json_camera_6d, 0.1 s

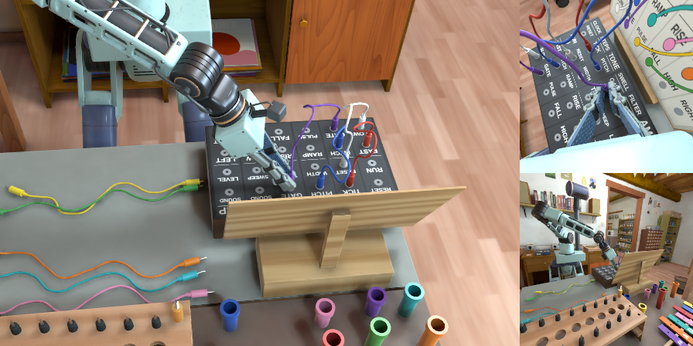R 46 7 1098, 51 59 63, -5 75 -66, 11. Base. Camera 933, 5 -65 -76
{"arm": {"position": [0.046, 0.007, 1.098], "rotation": [0.858, -0.302, -0.415, -0.053, 0.753, -0.656], "gripper": 0.011}, "base": [0.000, 0.000, 0.000]}

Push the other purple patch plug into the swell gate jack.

{"arm": {"position": [0.046, 0.017, 1.110], "rotation": [0.864, -0.294, -0.409, -0.052, 0.756, -0.653], "gripper": 0.000}, "base": [0.000, 0.000, 0.000]}
